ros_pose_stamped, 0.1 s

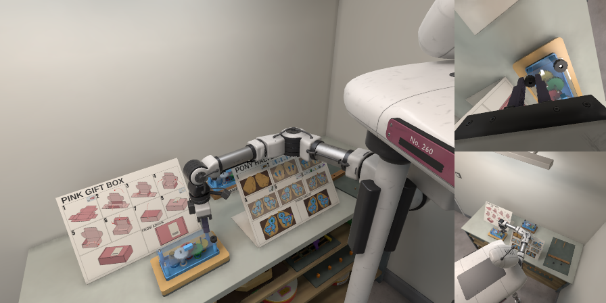R 393 551 97, 0 0 -100, -98 -19 0, 22. Base. Camera -270 436 730, 89 2 -46, -3 -100 -9
pose: {position: {x: 0.3934, y: 0.5514, z: 0.0974}, orientation: {x: -0.772, y: 0.636, z: 0.000, w: 0.000}}
gripper: {position: 0.0215}
base: {forward: 0.0000, left: 0.0000, turn_left: 0.000}

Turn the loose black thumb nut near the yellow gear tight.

pose: {position: {x: 0.3935, y: 0.5513, z: 0.0973}, orientation: {x: -0.761, y: 0.649, z: 0.000, w: 0.000}}
gripper: {position: 0.0002}
